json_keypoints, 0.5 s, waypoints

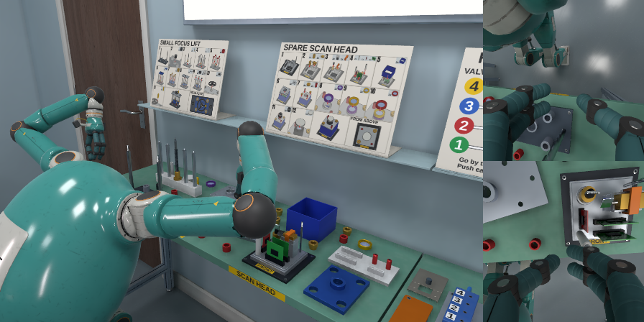R 354 -354 154, 1 0 -100, -1 -100 0, 7, tips 0 -13 146, 12 12 147, -12 12 147. L 246 337 194, -28 -25 -93, -4 97 -25, 30, tips 0 24 146, 12 -23 147, -12 -23 146. Base. Camera -376 -953 651, 71 61 -34, 66 -76 0
{"right": {"points": [353.3, -354.0, 273.9, 354.3, -340.1, 153.9, 354.0, -367.3, 153.9], "thumb": [0.0, -12.7, 145.6], "index": [11.5, 11.6, 147.0], "middle": [-11.5, 11.7, 147.0]}, "left": {"points": [279.9, 367.2, 304.9, 245.5, 360.7, 187.5, 247.3, 312.8, 200.1], "thumb": [0.0, 24.0, 145.8], "index": [11.5, -22.9, 146.5], "middle": [-11.5, -22.6, 146.5]}, "base": [0.0, 0.0, 0.000]}

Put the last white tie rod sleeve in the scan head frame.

{"right": {"points": [353.3, -354.1, 273.8, 354.3, -340.1, 153.8, 353.9, -367.5, 153.8], "thumb": [0.0, -12.8, 145.6], "index": [11.5, 11.1, 147.0], "middle": [-11.5, 12.2, 147.1]}, "left": {"points": [331.2, 466.1, 233.1, 274.3, 422.5, 133.7, 301.3, 383.0, 148.1], "thumb": [0.0, 24.1, 145.7], "index": [11.5, -23.5, 146.4], "middle": [-11.5, -22.7, 146.4]}, "base": [0.0, -0.1, 0.000]}
